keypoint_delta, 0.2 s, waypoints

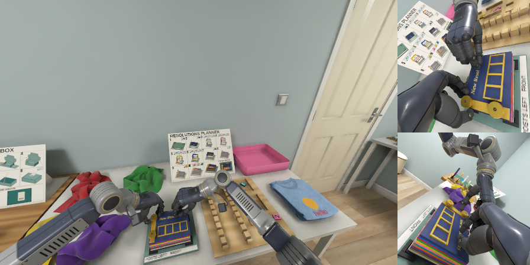R -84 532 362, -43 90 -8, -88 -44 -18, 0, tips 15 39 123, 16 59 125, 6 44 74, -10 40 66, -22 39 59. L -183 530 352, 0 100 0, -62 -1 -79, 30, tips 15 -24 124, 24 -69 125, 6 -69 125, -10 -40 66, -21 -39 59. Base. Head -12 24. Camera 616, 0 41 91, 100 0 0

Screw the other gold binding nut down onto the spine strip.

R497514499526512505480490495t498471504i500500500m500499500r500500500l500500500 L500500500517499506483499497t500490500i500510500m500510500r500500499l500500500 B500500500 E500500
